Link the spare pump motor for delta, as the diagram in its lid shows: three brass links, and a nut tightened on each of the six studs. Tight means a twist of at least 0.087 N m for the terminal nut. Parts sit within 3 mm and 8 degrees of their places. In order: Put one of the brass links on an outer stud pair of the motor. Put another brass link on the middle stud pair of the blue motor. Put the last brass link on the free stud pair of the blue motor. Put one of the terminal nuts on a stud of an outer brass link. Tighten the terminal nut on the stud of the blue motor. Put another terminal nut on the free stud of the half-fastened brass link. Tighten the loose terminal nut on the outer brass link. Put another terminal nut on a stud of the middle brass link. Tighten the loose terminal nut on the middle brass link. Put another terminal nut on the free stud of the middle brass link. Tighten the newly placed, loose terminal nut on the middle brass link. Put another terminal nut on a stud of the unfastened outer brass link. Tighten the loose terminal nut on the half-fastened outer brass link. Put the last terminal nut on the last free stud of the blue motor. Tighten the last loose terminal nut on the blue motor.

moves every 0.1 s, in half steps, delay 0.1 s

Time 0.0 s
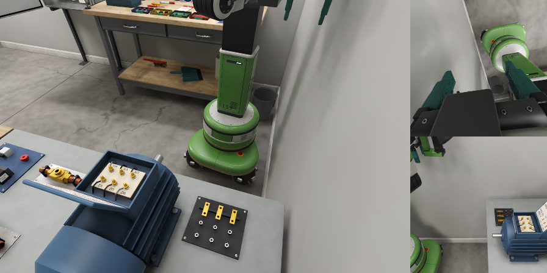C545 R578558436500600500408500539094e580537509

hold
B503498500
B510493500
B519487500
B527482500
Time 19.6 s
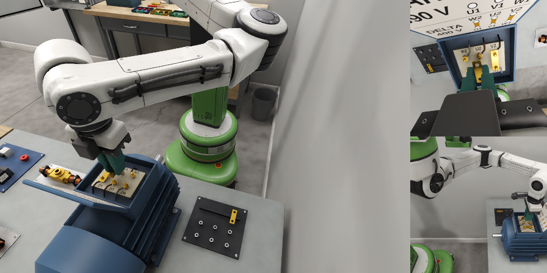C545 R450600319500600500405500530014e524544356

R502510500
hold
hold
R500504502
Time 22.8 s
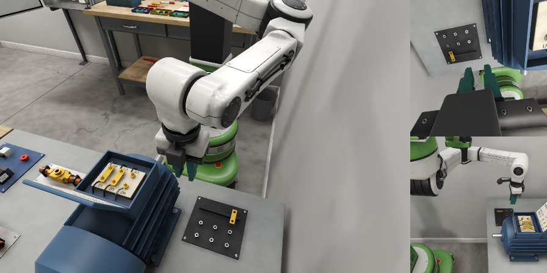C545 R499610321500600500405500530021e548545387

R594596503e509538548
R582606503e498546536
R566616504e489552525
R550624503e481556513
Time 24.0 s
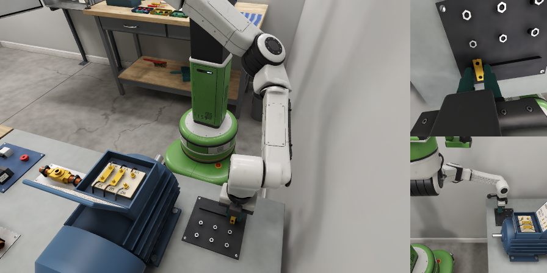C545 R523662322500600500405500530021e540569395

hold
R500500500500500500479
hold
hold
hold
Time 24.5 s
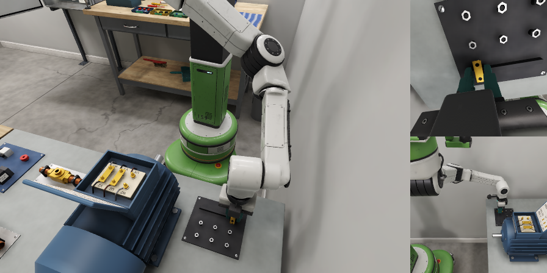C545 R523662322500600500405500530015e540569395

hold
hold
R500498500
R500486500
R498466500
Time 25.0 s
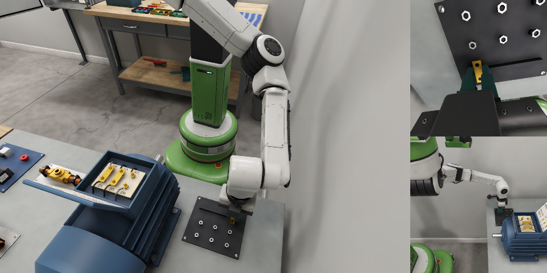C545 R523661322500600500405500530014e540568395

R494438500
R486412499e526454504
R472392498e528444498
R456382497e523444491
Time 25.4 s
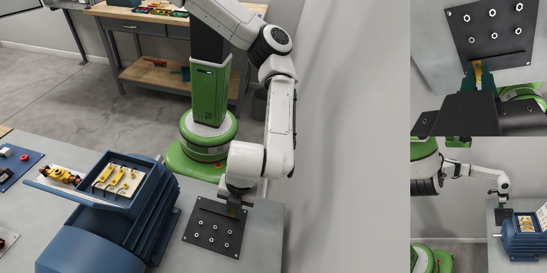C545 R518641321500600500405500530014e545560396

R440382496e517448483
R428386496e508452471
R416396495e500458460
R407404493e491462450
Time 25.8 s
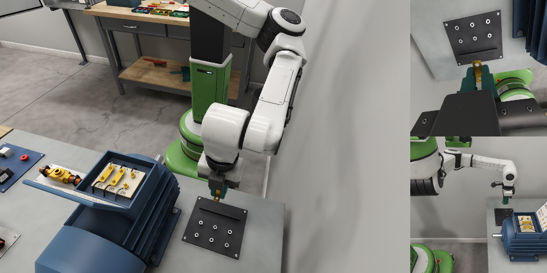C545 R505620320500600500405500530014e547549390

R399412492e480466439
R393418492e472470432
R387428493e462476424
R383438493e453478421
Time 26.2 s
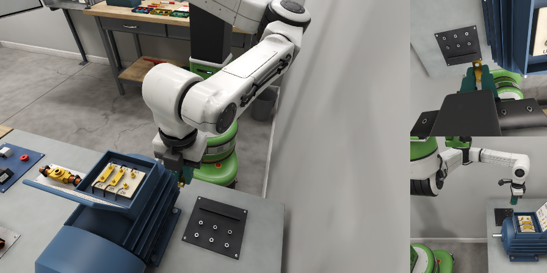C545 R482603319500600500405500530014e542543376

R387454493e445480421
R395472494
R418498497
R444520497
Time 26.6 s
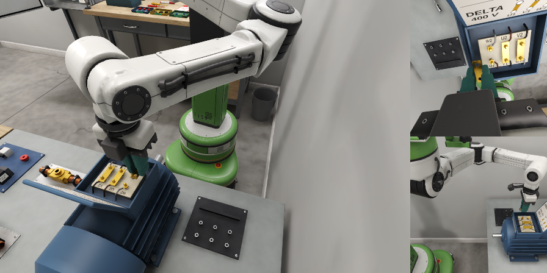C545 R461596318500600500405500530014e530541361

R472530498
R492528498
R500516500
hold
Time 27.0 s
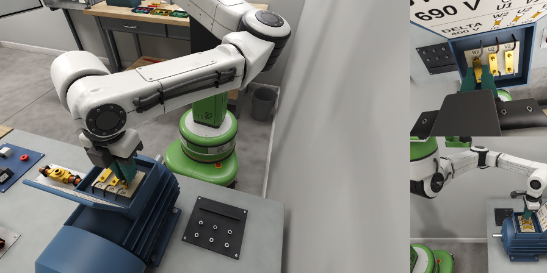C545 R457602317500600500405500530014e528544360

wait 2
R502502500
R502506500
R500510500
R500510500
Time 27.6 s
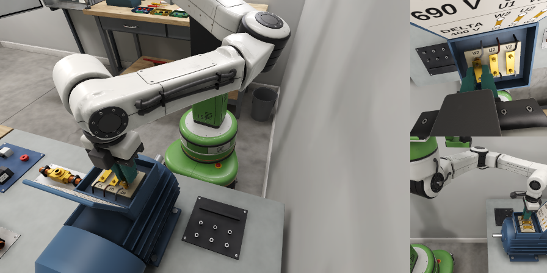C545 R457603317500600500405500530014e528545360

R500510500
R500510502
R500508502
R500504500
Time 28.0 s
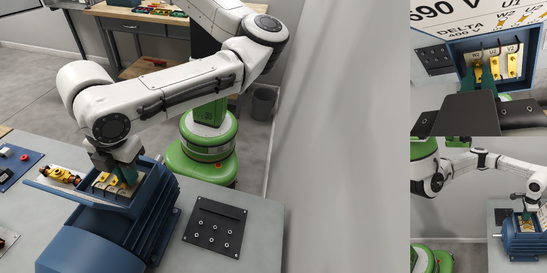C545 R457605317500600500405500530014e527546361

hold
hold
R500500500500500500510
R500500500500500500507
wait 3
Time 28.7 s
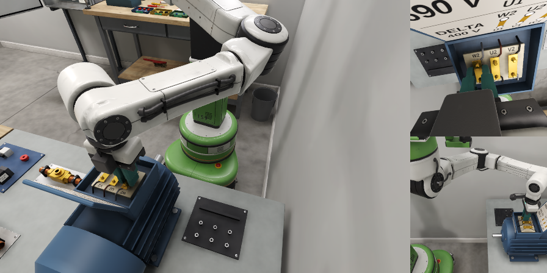C545 R457606317500600500405500530017e527546361

hold
R500496502
R500484502
R502470500
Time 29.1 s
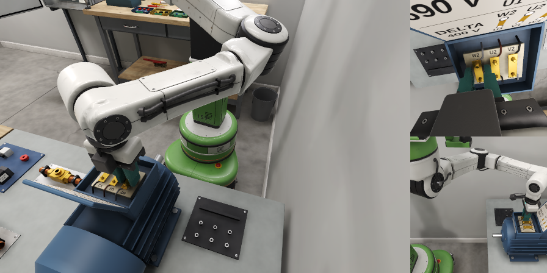C545 R457603317500600500405500530021e528546361

R516458497500496500500e512472501
R536454496500490500500e525466513
R568474492500484500500
R593504489500478500500
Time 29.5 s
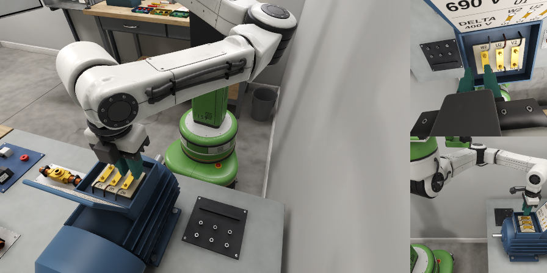C545 R465597316500600500403500523021e533541364

R607534488500470500500
R611554487500462500500e540526562
R607570488500454500500e531530558
R601580488500448500500
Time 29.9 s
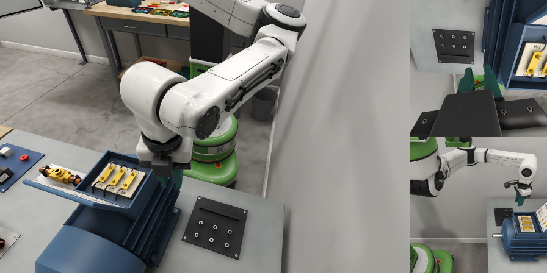C545 R488607313500600500400500496021e541546377

R595586488500444500500
R589594489500444498500
R580600489500448498500
R572606492498454498500e487550521
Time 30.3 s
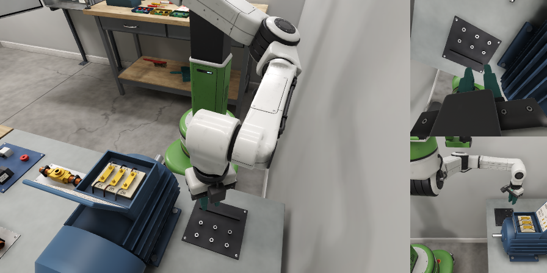C545 R509630311500600501412500453021e542557385

R560612493498460500500e483548513
R548612493500468500500e474548504
R530602496500476500500e470546498
R518586497498482498500e472538496
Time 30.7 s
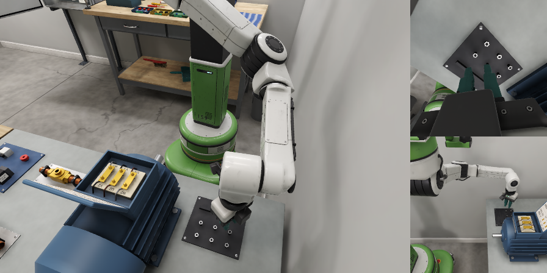C545 R518650310499600501423500436021e537567386

R508564498498490498500
R502546500500496498500
R500528500500498500500
R498518500
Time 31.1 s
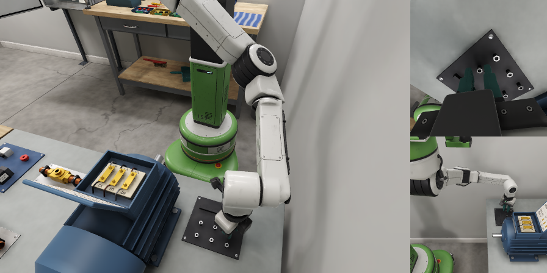C545 R519662310500600501427500432021e532572385

hold
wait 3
R500500500500500500479
hold
hold
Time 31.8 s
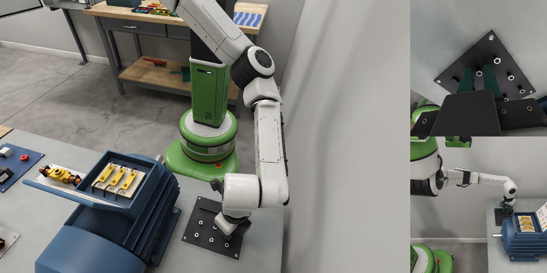C545 R519663310500600500427500432021e532573385

hold
hold
hold
hold
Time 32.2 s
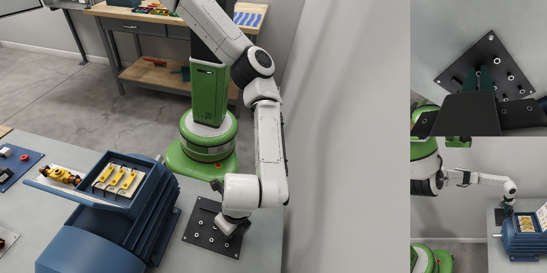C545 R519663310500600500427500432009e532573385

hold
R500496500
R500484500
R500466500
R498438500500496500500
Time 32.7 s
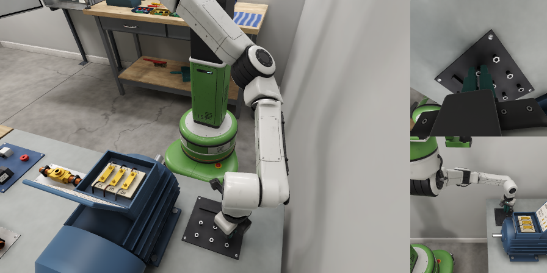C545 R519659310500600500427500432009e533571386

R492414500500492500500e531462510
R480392503500488500500e535454508
R468378508500484500500e532452506
R453376511500478500500e524458501
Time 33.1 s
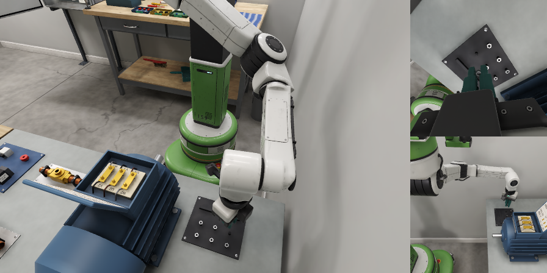C545 R514634311501600499434500425009e540563388

R441382513502474502500e516462491
R427390514502468502500e507468482
R415398517500464500500e498474474
R403410520500460500500e488484465
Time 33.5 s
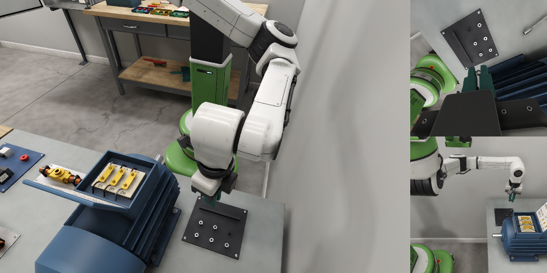C545 R500614313500600499451500413009e542556385

R395418522502458500500e479488455
R389430523502458502500e477472443
R383442523500462502500e474458435
R379454525500466500500e466452428
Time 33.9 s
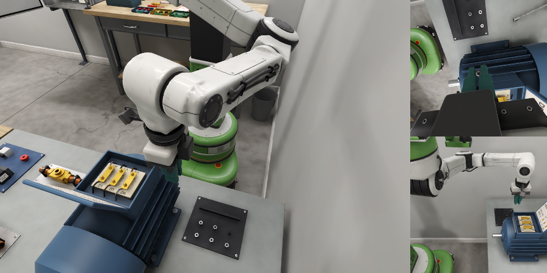C545 R474597319500600500482500402009e538550373

R375466527500472500500e452468427
R379484525500478500500e438494432
R387500523500482502500e432512440
R413520517500486502500
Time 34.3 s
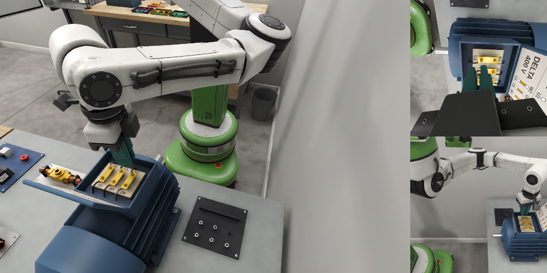C545 R451594324501600500496500400009e525547359

R443534513500492500500
R472534508500496500500
R490528503
R500516500
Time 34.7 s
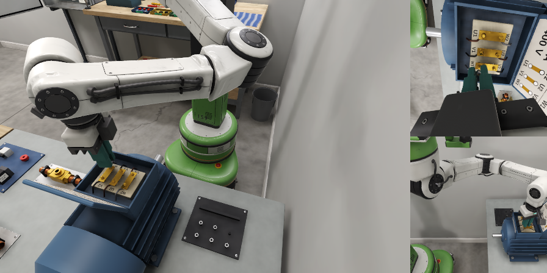C545 R444601325501600500500500400009e519552356

hold
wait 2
R500502500
R500506500
R500510500
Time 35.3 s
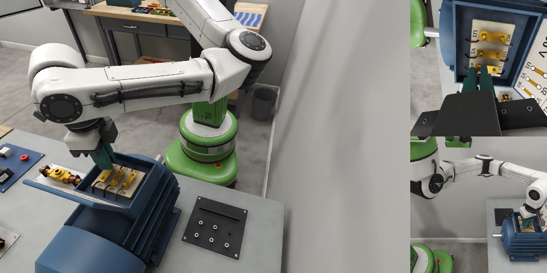C545 R444603325500600500500500400009e519552356

R500510500
R500508500
R500504500500508500500
R500502500500548500500e506482496
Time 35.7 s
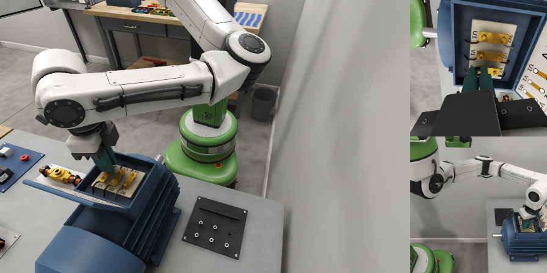C545 R444604325500600500498500400009e519553357

R500502500500592500500
R500502500500614500500e508466492
R500502500500618500500
R502500500500620500500
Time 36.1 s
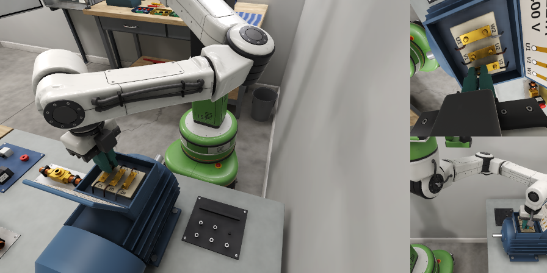C545 R444604325500600500438500421009e521547355

R502500500500620500500e504472494
R502500500500618500500
R502500500500618500500e502468492
R502500500500618498500
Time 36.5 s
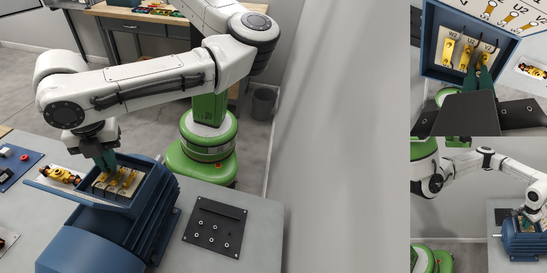C545 R444604325499600500400499508009e521541354

R502500500500618498500
R502500500500620500500e500472494
R500500500500620500500
R500500500500618500500
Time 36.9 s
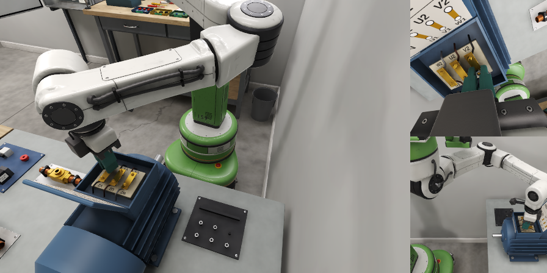C545 R444604325500600500442500581009e521535352

R500500500500618500500
R500500500498620500500e500508502
R500500500498620500500
R500500500500618500500
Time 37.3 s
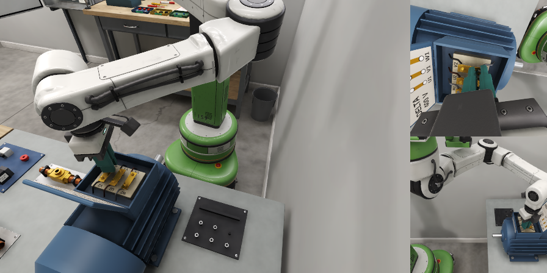C545 R444604325500600500525500597009e521535352

R500500500500618500500
R500500500500618500500e500510502
R500500500500620500500
R500500500500620500500
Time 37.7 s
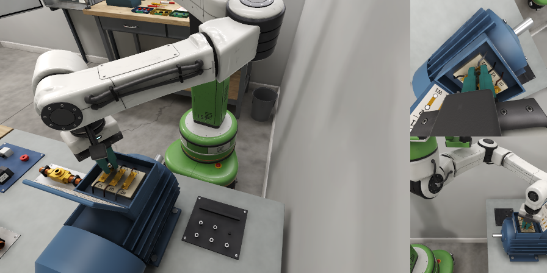C545 R444604325500600500585500553009e521535352

R500500500500618500500
R500500500500618500500
R500500500500612500500
R500500500500570500500
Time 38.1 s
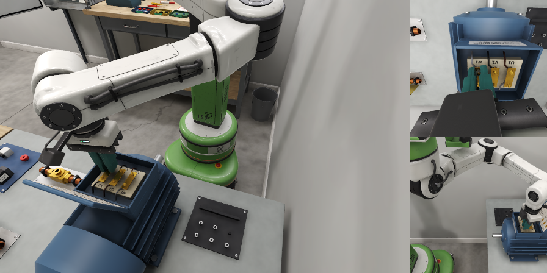C545 R444604325500600500595500469009e521533352

R500500500500526500500
hold
hold
R500500500500500500510
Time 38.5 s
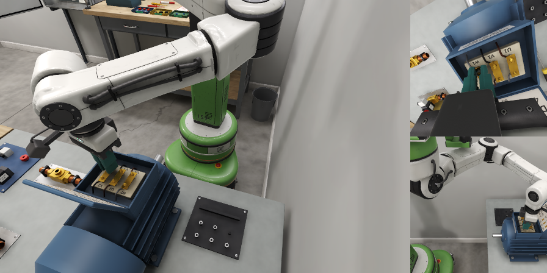C545 R444604325500600500587500450009e521533351

R500500500500500500507
hold
hold
R500498500500492500500
R500498500500452500500
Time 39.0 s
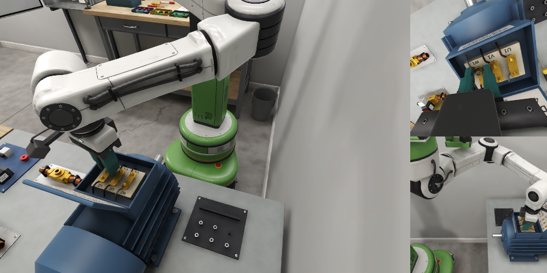C545 R444604325500600500588500452016e521533351

R502500502500408500500
R502500502500386500500
R500500502500382500500
R498498500500380500500e498520504
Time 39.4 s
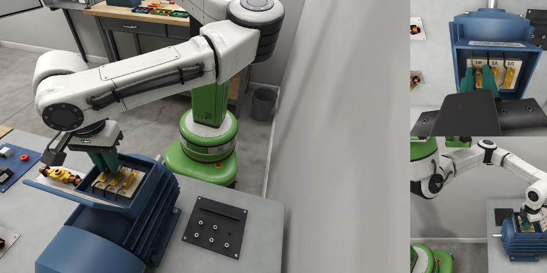C545 R444604325500600500599500514016e521538353

R500500500500380500500
R500500500500382498500
R500500502500382498500e498524504
R500498502500382500500
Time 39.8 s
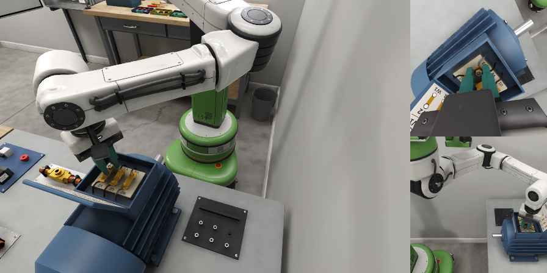C545 R444604325500600500553500585016e521543354

R500498500500382500500
R500500500500380500500e494526506
R500500500500380500500
R500500502500382500500
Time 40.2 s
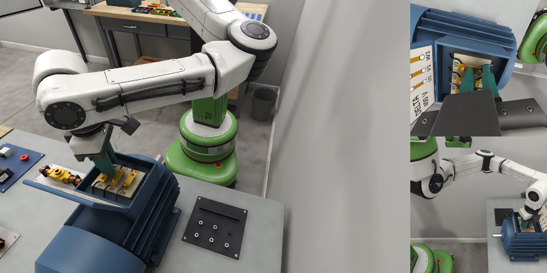C545 R444604325500600500469500595016e521549356

R498500500500382500500e492532508
R500500500500382498500
R500500500500382498500
R498500500500380500500e491536511
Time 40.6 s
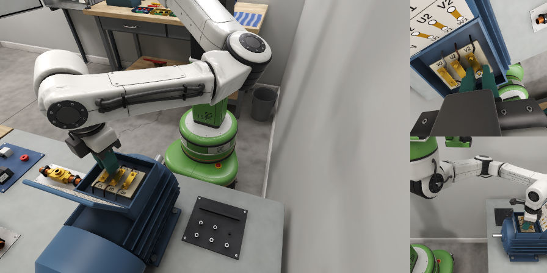C545 R444604325500600500407500537016e519556358

R498498502500380500500
R500498500500382500500
R500500500500382500500e485542515
R500500500500382500500
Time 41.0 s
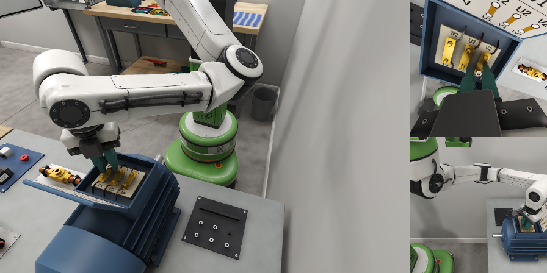C545 R444604325500600500418500443016e516565361

R500500502500382500500e481538513
R500500500500382500500
R500500500500388498500
R500500500500428498500
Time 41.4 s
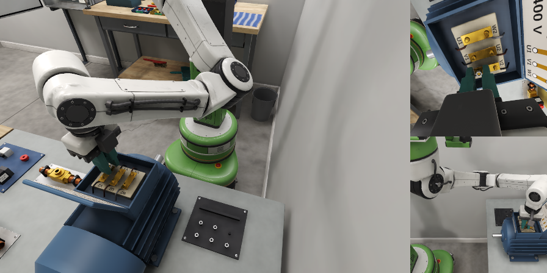C545 R444604325500600501489500401016e511574364

hold
R500498500
hold
hold
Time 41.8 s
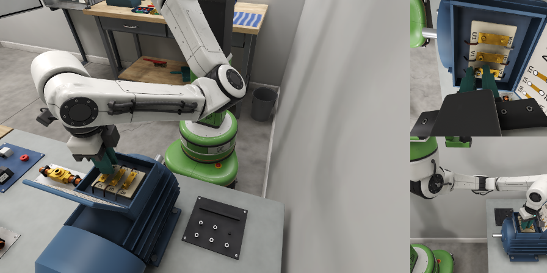C545 R444604325500600500500500400016e510575364

hold
R500500502500500500484
hold
hold
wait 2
